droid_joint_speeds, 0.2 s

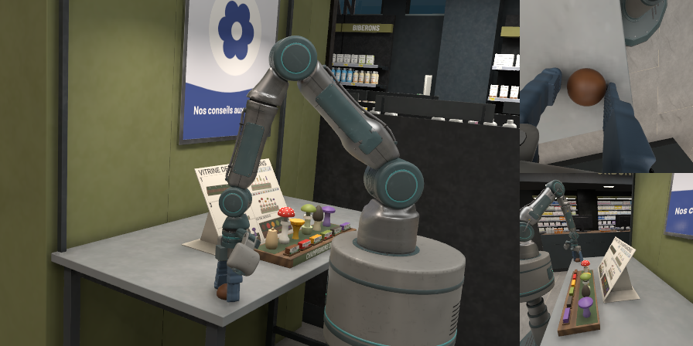R joints -34 39 129 16 14 -35, 353 236 12, -5 4 -100, -80 59 7, 68. Torso joints 263. Base. Camera -286 1398 569, 44 -88 -17, -89 -46 7

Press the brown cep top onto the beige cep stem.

[0.01, 0.00, 0.02, 0.11, -0.04, -0.12, 0.49, 0.000, 0.000, 0.000, 0.00]
